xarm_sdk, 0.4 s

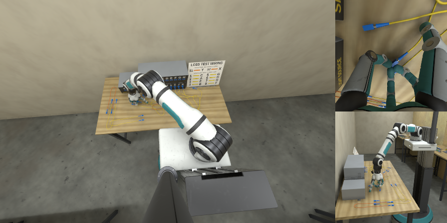R 554 434 15, 1 1 -100, -87 49 0, 5, tips 0 -10 133, 93 -30 142, 7 10 134, -6 7 132, -91 -29 144. Base. Camera 3 186 950, 41 -3 -91, -8 -100 0
arm.set_servo_cartesian([554.0, 434.2, 15.4, -179.9, 0.6, -119.7])
arm.set_gripper_position(28)
arm.move_thumb(0.0, -9.8, 132.9)
arm.move_index(93.0, -30.0, 142.5)
arm.move_middle(7.4, 10.5, 133.8)
arm.move_ring(-6.0, 7.1, 132.4)
arm.move_little(-90.8, -29.3, 144.3)
base.move(0.0, 0.0, 0.0)

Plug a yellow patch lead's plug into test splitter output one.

arm.set_servo_cartesian([549.1, 428.3, 3.1, -179.9, 0.5, -125.2])
arm.set_gripper_position(0)
arm.move_thumb(0.0, -4.9, 129.0)
arm.move_index(89.9, -28.8, 145.0)
arm.move_middle(4.4, 5.6, 130.5)
arm.move_ring(-3.2, 5.0, 130.3)
arm.move_little(-88.9, -29.0, 145.2)
base.move(0.0, 0.2, 0.0)
